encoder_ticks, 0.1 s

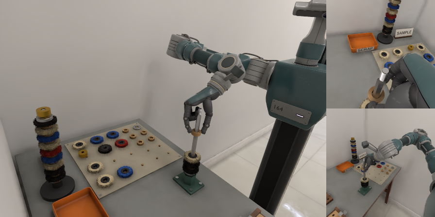R joints 109 54 -99 137 -120 89 -48, 474 -110 212, 26 33 -91, 77 -64 -1, 15, tips 15 25 125, 15 66 125, 7 44 67, -10 41 60, -21 40 54. Torso joints 596. Base. Camera 922 235 535, -60 -68 -43, -77 64 8
3293,2663,925,3604,679,3058,1499,15,15,25,125,15,66,125,7,44,67,-10,41,60,-21,40,54,596,0,0,2048

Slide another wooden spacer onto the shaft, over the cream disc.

3235,2658,871,3616,581,3035,1543,1,15,29,124,15,62,124,7,44,67,-10,42,60,-21,40,54,596,0,0,2048
